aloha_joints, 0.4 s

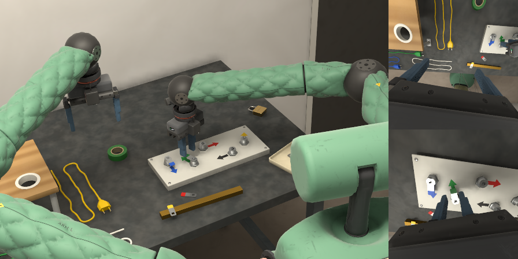R joints 96 15 -99 83 97 -83 37, 839 103 867, 0 0 -100, 50 -87 0, 28. L joints 121 57 -105 101 108 -97 43, 753 368 1097, 0 0 -100, 0 -100 0, 110. Torso joints 531. Camera -665 493 2046, 78 -22 -58, -30 -95 -6
[2.106, 0.993, -1.837, 1.764, 1.881, -1.696, 0.751, 1.00, 1.682, 0.255, -1.725, 1.440, 1.686, -1.451, 0.650, 0.25, 0.531]

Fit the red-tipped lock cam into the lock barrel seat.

[2.106, 0.993, -1.837, 1.764, 1.880, -1.695, 0.751, 1.00, 1.701, 0.256, -1.711, 1.559, 1.691, -1.458, 0.515, 0.25, 0.532]
